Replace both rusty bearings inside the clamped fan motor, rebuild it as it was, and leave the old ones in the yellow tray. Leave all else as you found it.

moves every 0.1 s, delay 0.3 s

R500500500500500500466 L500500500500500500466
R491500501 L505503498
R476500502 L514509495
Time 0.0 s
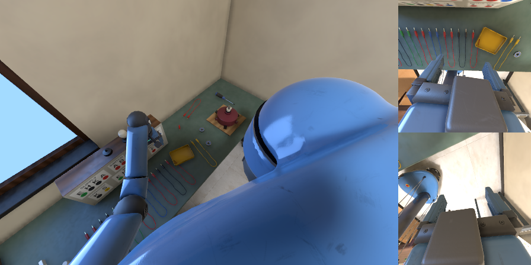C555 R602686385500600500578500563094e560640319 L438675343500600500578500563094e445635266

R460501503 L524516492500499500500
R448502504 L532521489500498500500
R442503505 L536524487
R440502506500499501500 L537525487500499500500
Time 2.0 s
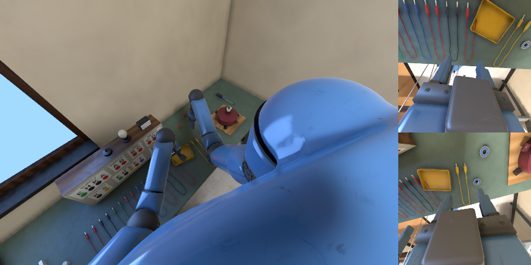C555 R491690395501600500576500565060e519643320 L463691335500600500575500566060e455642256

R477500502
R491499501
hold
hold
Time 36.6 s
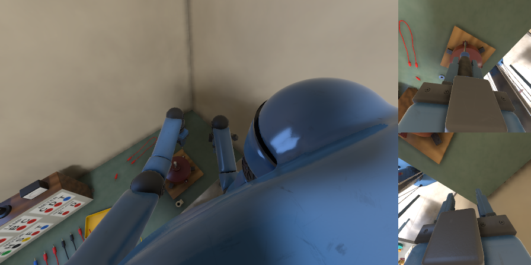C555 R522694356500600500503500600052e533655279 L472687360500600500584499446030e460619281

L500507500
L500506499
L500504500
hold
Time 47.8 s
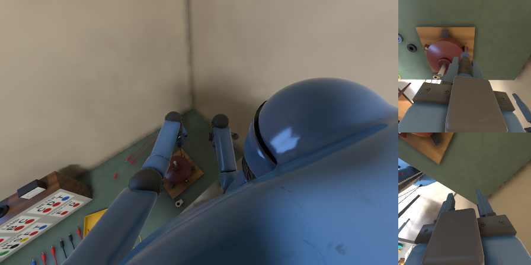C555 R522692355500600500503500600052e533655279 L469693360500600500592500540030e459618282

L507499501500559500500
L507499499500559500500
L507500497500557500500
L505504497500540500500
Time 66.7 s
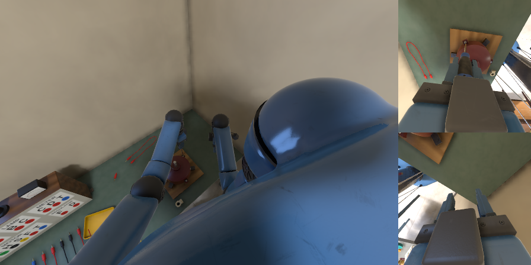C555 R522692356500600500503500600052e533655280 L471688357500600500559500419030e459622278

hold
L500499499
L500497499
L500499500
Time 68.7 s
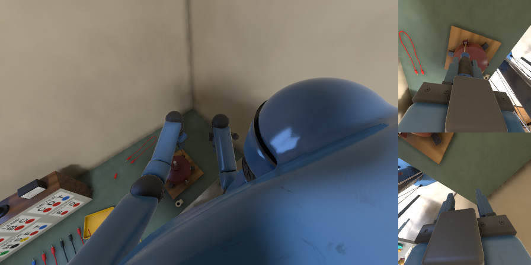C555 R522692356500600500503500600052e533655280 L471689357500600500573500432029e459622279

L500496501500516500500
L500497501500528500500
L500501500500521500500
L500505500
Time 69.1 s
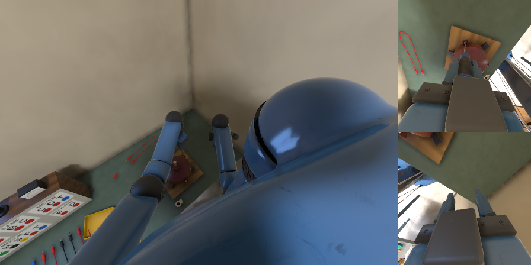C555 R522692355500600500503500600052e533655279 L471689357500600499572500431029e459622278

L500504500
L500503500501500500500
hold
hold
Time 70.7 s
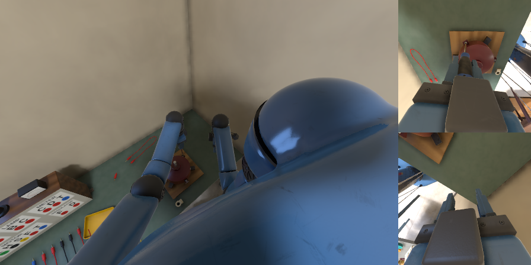C555 R522692356500600500503500600052e533655280 L471689357499600500551501414029e459622279

L500500499
L500504500500498500500
L500504500
hold
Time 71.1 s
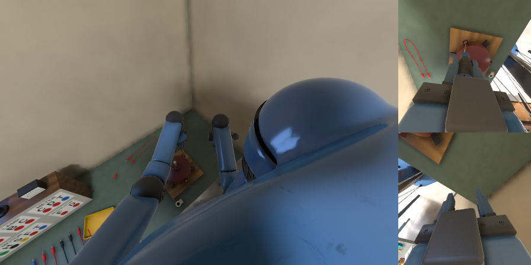C555 R522692355500600500503500600052e533655279 L471689357499600500566500425030e459623278

hold
L500499500
L500497500
L500499501
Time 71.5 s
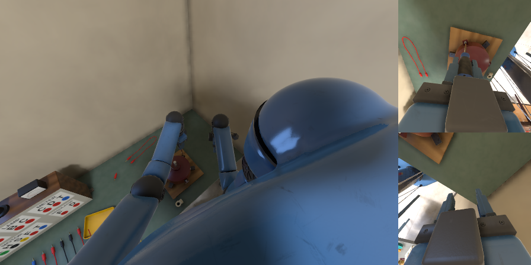C555 R522692356500600500503500600052e533655280 L471689357499600500567500426029e459622279

L500503500
L500503500
hold
hold
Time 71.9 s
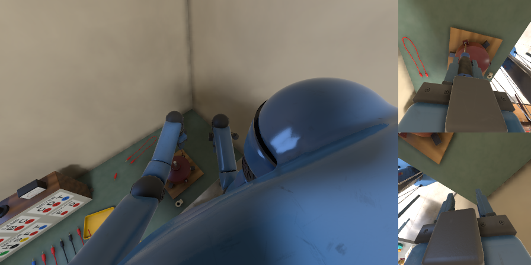C555 R522692355500600500503500600052e533655279 L471689357499600500567500426029e460623278

hold
L500501499500475500500
L501501497500450500500
L502501497500441500500
L502501497500441500500
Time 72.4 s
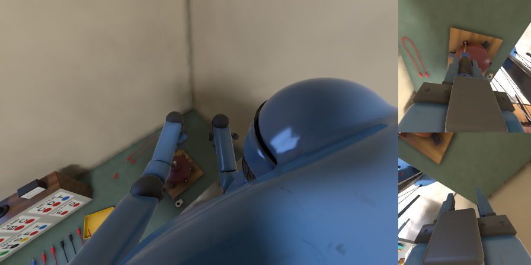C555 R522692356500600500503500600052e533655280 L471690357499600500567500426029e460622278

L503501498500441500500
L503501498500440500500
L503501499500441500500
L503501500500441500500
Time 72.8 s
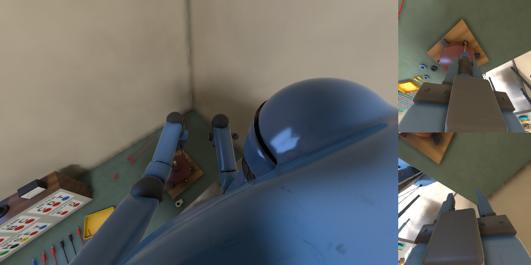C555 R522692356500600500503500600052e533655280 L471690356499600500600501498029e460623278

L503501500500441500500
L503501501500441500500
L502501501500440499500
L502501502500440499500
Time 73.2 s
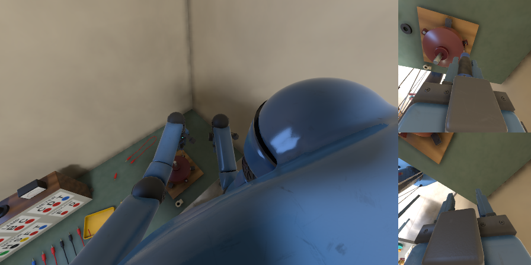C555 R522692356500600500503500600052e533655280 L473690356499600500564501577029e460623278

L502501502500441500500
L501500502500445500500
L500497501500466499500
L500494500500492499500
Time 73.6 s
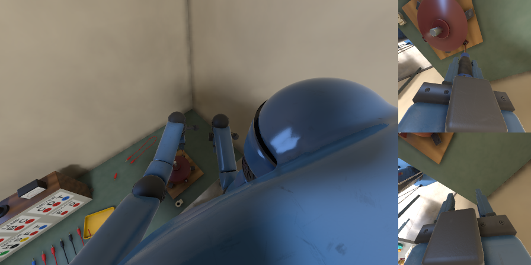C555 R522692356500600500503500600052e533655280 L473690357499600500479500598029e461622279

L501494498500523499500
L500497497500547500500
L499498496500557500500
L499499497499559500500
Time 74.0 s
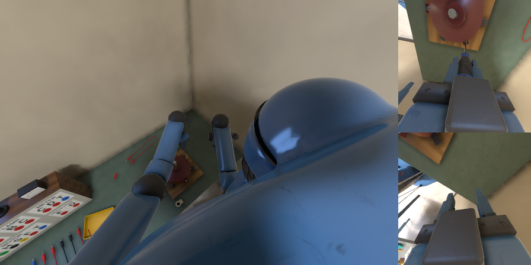C555 R522692355500600500503500600052e533655279 L474689357500600500434500576029e461621279

L498499498499559500500
L498499499500559500500
L497500499500559500500
L497500499500559500500
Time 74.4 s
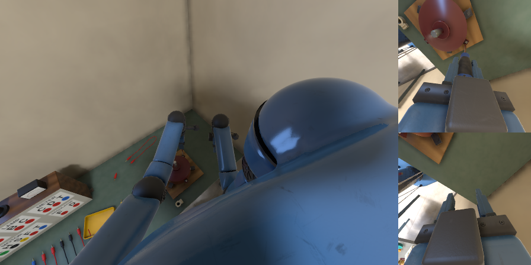C555 R522692356500600500503500600052e533655280 L473688356500600500507500600029e461623278

L497499499500559500500
L497499500499560500500
L497500501499559500500
L498500502500559500500
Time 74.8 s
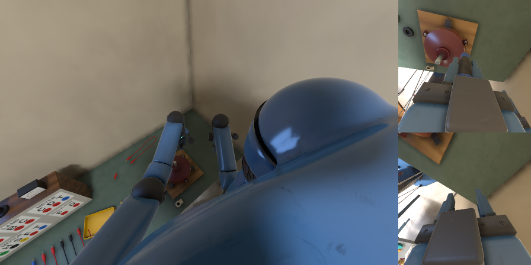C555 R522692356500600500503500600052e533655279 L472688356500600500582500557029e460624277

L498500502500559500500
L499500502500556500500
L499502502500540500500
L500505501500522500500
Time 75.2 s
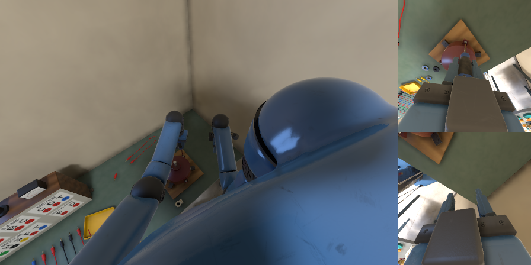C555 R522692356500600500503500600052e533655279 L471688356500600500596500471029e460623277

L500504501500509500500
L500502500500503500500
hold
hold
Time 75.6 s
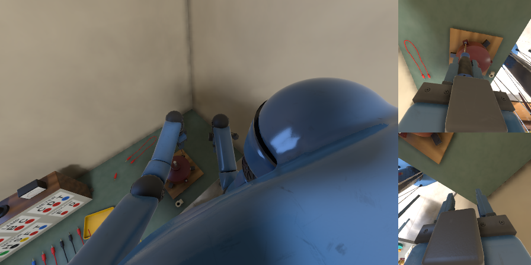C555 R522692356500600500503500600052e533655280 L471690357499600500562500421029e459622279

L500501498501475500500
L501501497501450500500
L502501497500441500500
L502501498500440500500
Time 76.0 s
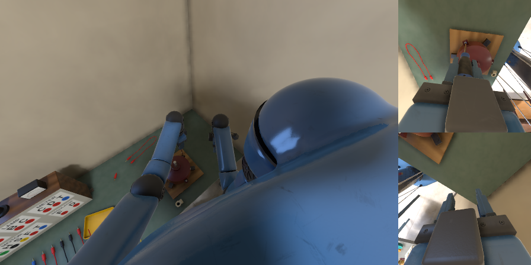C555 R522692356500600500503500600052e533655280 L471690357499600500559500420029e460622279

L503501498500440500500
L503501498500440500500
L503501499500440500500
L503501499500440500500
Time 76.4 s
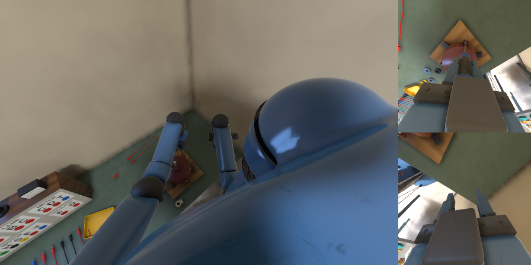C555 R522692356500600500503500600052e533655280 L471690356499600500599501488029e460623278

L503501500501440500500
L503501501500441500500
L503501502500441499500
L502501502500440499500
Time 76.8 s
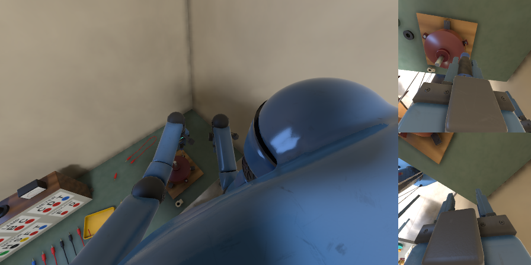C555 R522692356500600500503500600052e533655280 L472690356499600500571501570029e460623278

L502501502500441500500
L501500502500445500500
L501497501500465499500
L501494500500492499500
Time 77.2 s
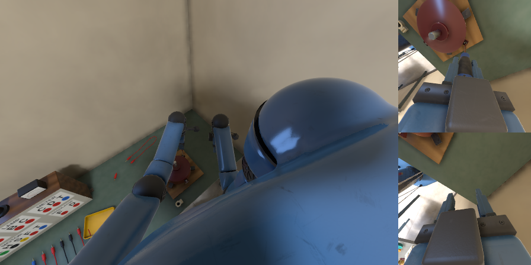C555 R522692356500600500503500600052e533655280 L473690357499600500489500599029e461622279

L501493498500523500500
L500496497500547500500
L499499496499557500500
L498500497499559500500
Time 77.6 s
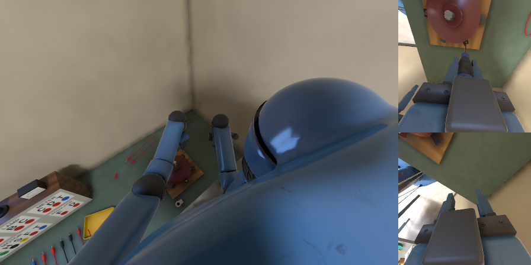C555 R522692355500600500503500600052e533655279 L474689357500600500442500582029e461621279

L497500498500560499500
L497499499500559499500
L497499499500559500500
L497499499500559500500
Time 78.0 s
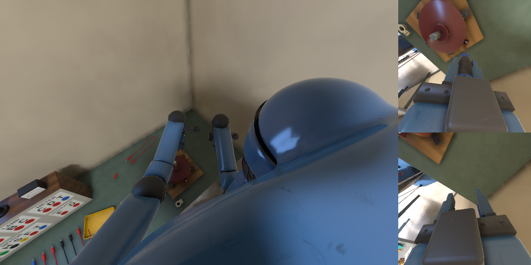C555 R522692356500600500503500600052e533655280 L473688356499600500517501598029e461623278

L497500499500559500500
L498500500500559500500
L498500501500560500500
L497499502500560500500
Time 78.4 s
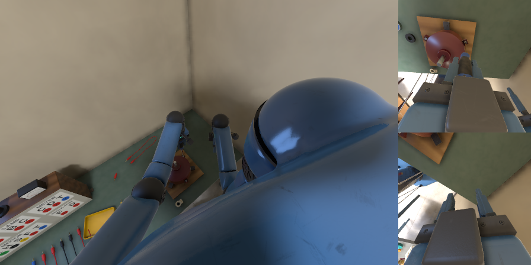C555 R522692356500600500503500600052e533655279 L472688356500600500588500548029e460624277

L498499503500559501500
L499500503500556501500
L500503502500540500500
L500506501500522500500
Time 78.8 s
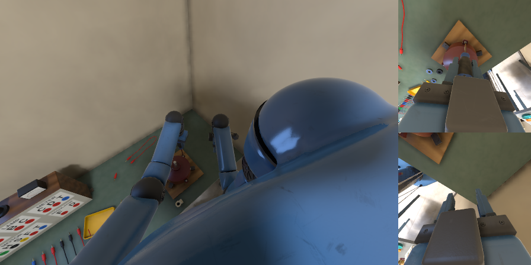C555 R522692356500600500503500600052e533655279 L471688356500600500592500461029e459623277

L500504500500509500500
hold
hold
L500501499500475500500
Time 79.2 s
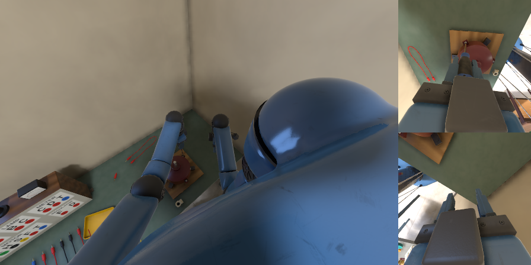C555 R522692356500600500503500600052e533655279 L471690357499600500553500415030e459622279

L501501498500450500500
L501501497500442500500
L502501497500441500500
L502501498500440500500
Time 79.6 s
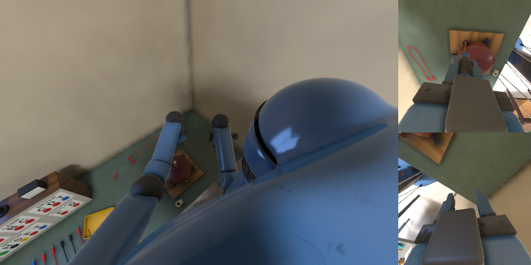C555 R522692356500600500503500600052e533655280 L471690357499600500563500423030e460622279

L503501498500440500500
L503501499500440500500
L503501499500440500500
L503501500501440500500
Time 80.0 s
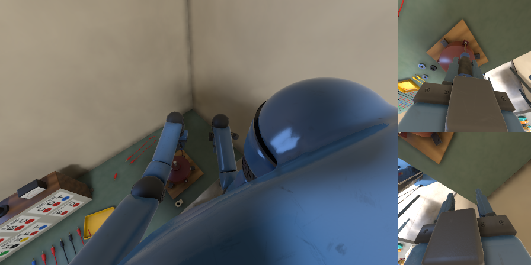C555 R522692356500600500503500600052e533655280 L471690356499600500600501500029e460623278

L503501500501441500500
L502501501500441499500
R500500500 L502501502500440499500
L502501502500440500500
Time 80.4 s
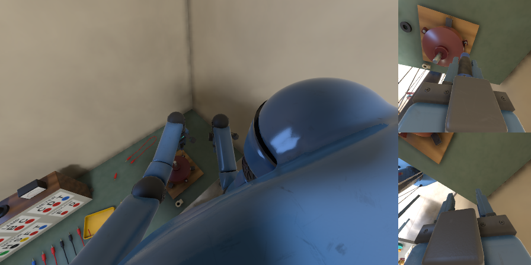C555 R522692356500600500503500600052e533655280 L473690356499600500562501579029e460623278

L501500502500445500500
L501497501500466500500
L501494500500492500500
L500494498500523499500
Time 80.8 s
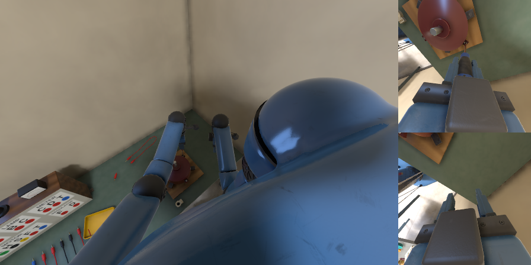C555 R522692356500600500503500600052e533655280 L473690357499600500477500597029e461621279

L499497497500547499500
L499499497500557500500
L499499498500559500500
L499499498499560500500
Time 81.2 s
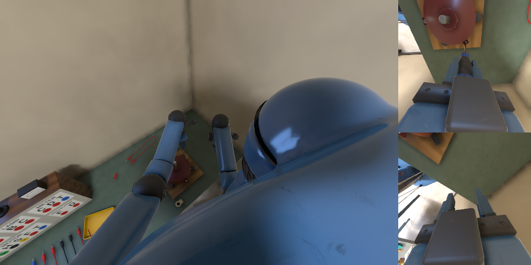C555 R522692355500600500503500600052e533655279 L473688357500600500463500593029e461622278

L498499499499559500500
L497499499500559500500
L497499499500559500500
L497500499500559500500
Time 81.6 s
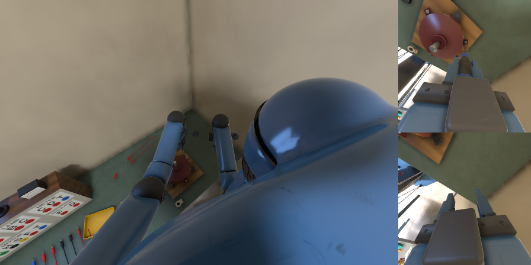C555 R522692356500600500503500600052e533655280 L473688356500600500548500588029e460623277

L497500501500559500500
L498500501500560500500
L498499502500559500500
L498499502499559500500
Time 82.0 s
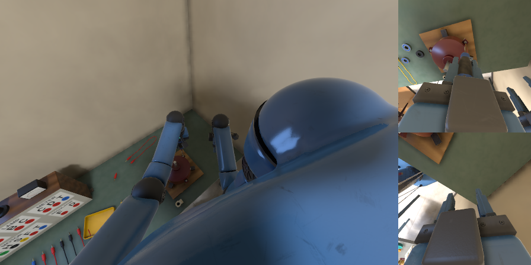C555 R522692356500600500503500600052e533655279 L472688356500600500598500517029e460624277

L499500503500556500500
L500503502500540500500
L500506501500522500500
L500504500500509500500
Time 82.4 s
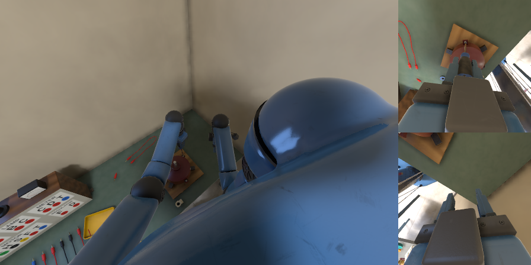C555 R522692356500600500503500600052e533655279 L471688357500600500575500434029e459623278

L500502499500503500500
hold
hold
L500501499500475500500
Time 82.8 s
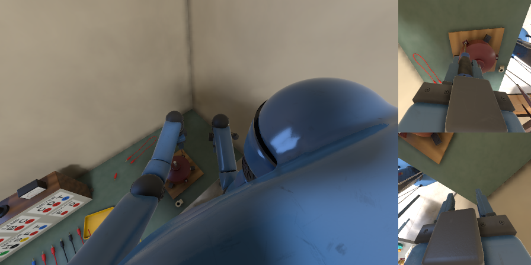C555 R522692356500600500503500600052e533655279 L471690357500600500543500410029e459622279

L500501498500450500500
L501501497500441500500
L502501497500440500500
L502501497500439500500
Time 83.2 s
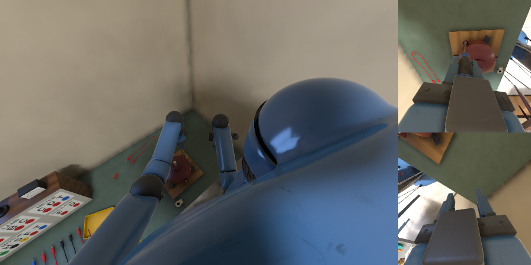C555 R522692356500600500503500600052e533655280 L471690357500600500555500416029e459622279

L502501498500440500500
L503501499500440500500
L503501499500440500500
L503501500500440500500
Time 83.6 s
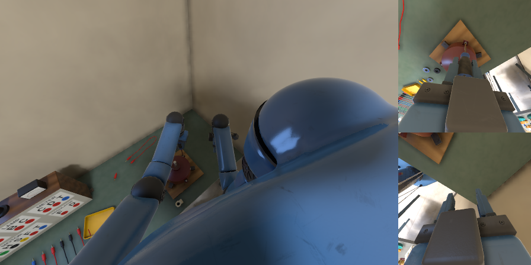C555 R522692356500600500503500600052e533655280 L471690356499600500599501490029e460623277

L503501500500440500500
L503501501500440500500
L502501501500440499500
L502501501501440499500
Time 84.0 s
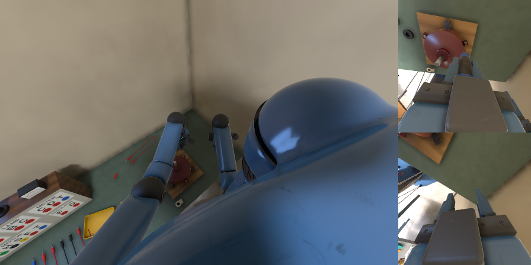C555 R522692356500600500503500600052e533655280 L472689356499600500570501571029e460623278

L501500502500444500500
L501497501500465500500
L501494500500492499500
L501494499500523499500
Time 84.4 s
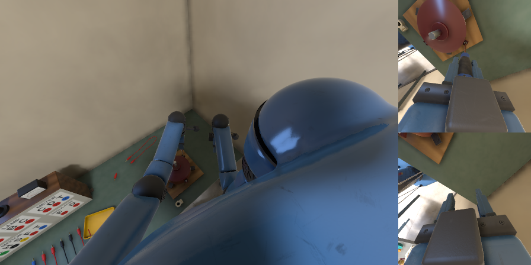C555 R522692356500600500503500600052e533655280 L473689357499600500488500599029e461622278

L500496497500547500500
L499499496500557500500
L498499498499559500500
L497499499499559500500
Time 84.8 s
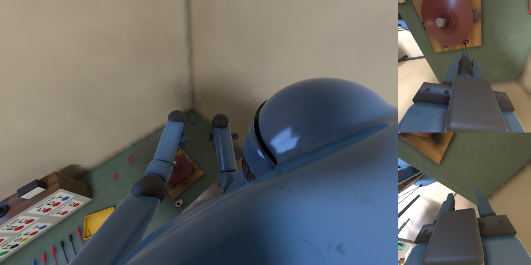C555 R522692355500600500503500600052e533655279 L473688357500600500472500596029e461622278

L497499499500559500500
L497500499500559500500
L497500499500560500500
L497500500500560500500
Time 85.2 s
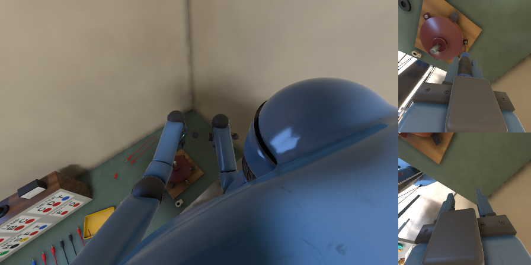C555 R522692356500600500503500600052e533655280 L473688356500600500556500583029e460623278

L498499500500559500500
L498499501499559500500
L498500502499559500500
L498499503500559500500
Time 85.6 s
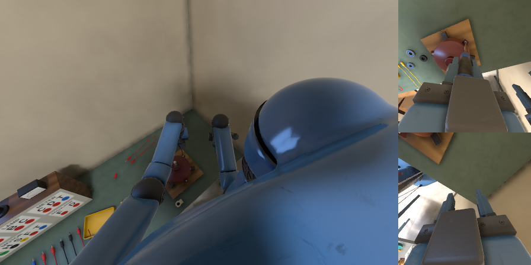C555 R522692356500600500503500600052e533655280 L471688356500600500600500507029e460624277

L499500503500556500500
L500503502500540500500
L500506501501522500500
L500505500501509500500
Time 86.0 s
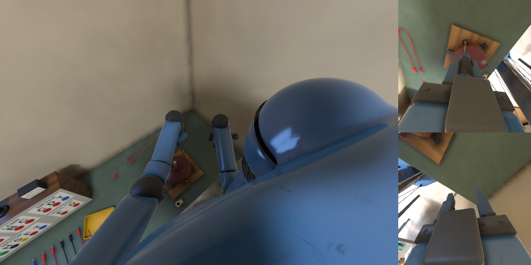C555 R522692355500600500503500600052e533655279 L471688357500600499568500426029e459623278

L500501500500503500500
hold
hold
L500501498500475500500
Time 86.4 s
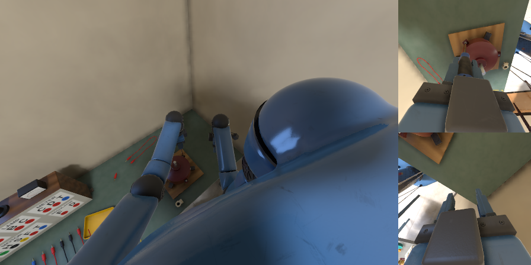C555 R522692356500600500503500600052e533655280 L471689357499600500533500406030e459622279

L500501497500450500500
L501501496500441500500
L501501496500440500500
L502501497500440500500
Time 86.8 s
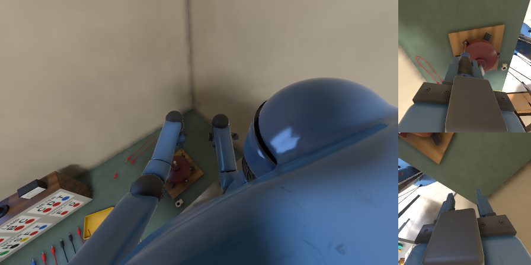C555 R522692356500600500503500600052e533655279 L471689357499600500546500411029e459622279

L503501498500440500500
L503501498500440500500
L503501498500440500500
L504501499500441500500
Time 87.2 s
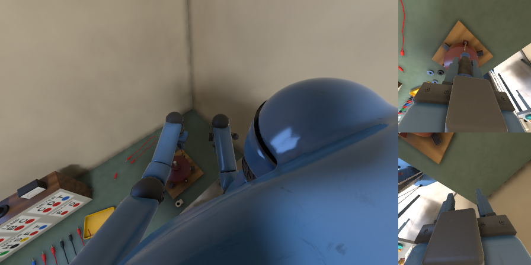C555 R522692356500600500503500600052e533655280 L471689356500600500598500480029e460624277

L504501500500441500500
L503501501500441499500
L503501501500441499500
L502501502500440499500
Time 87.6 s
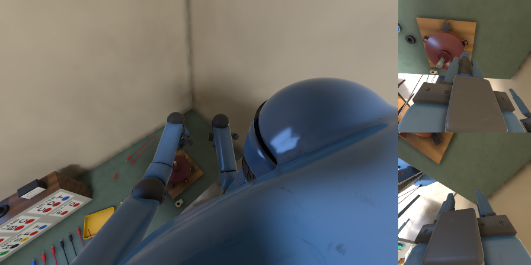C555 R522692356500600500503500600052e533655280 L472689356499600500576501565029e460624277

L502500502500445499500
L501497501500466499500
L501494500500492499500
L500494499499523500500
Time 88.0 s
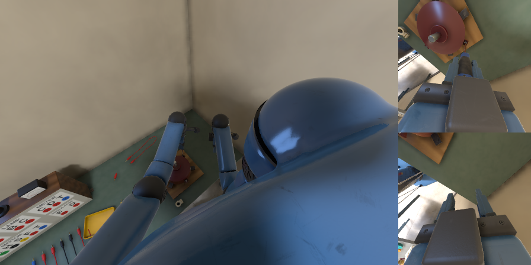C555 R522692356500600500503500600052e533655280 L473689357499600500497500600029e461622278

L499496497499547500500
L499498497500557500500
L498499498500559500500
L497500498499559500500
